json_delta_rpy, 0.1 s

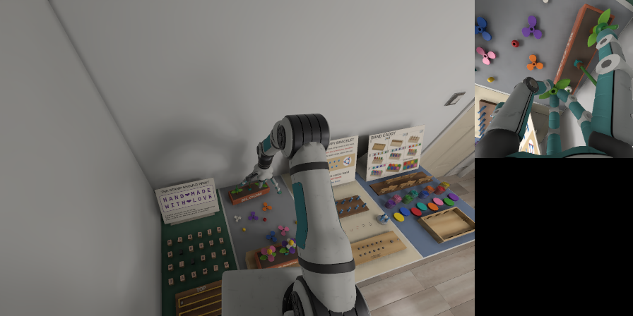R 633 23 159, -1 0 -100, 95 -31 -1, 12, tips 0 -15 147, 97 -32 141, 7 11 147, -7 12 147, -98 -31 141. Base. Camera 24 183 1009, 69 -4 -73, -5 -100 0

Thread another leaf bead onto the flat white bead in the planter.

{"arm": {"position": {"x": 8.4, "y": -2.8, "z": 2.6}, "rotation": {"roll": 0.0, "pitch": -0.2, "yaw": 4.0}, "grip": 0.00}}
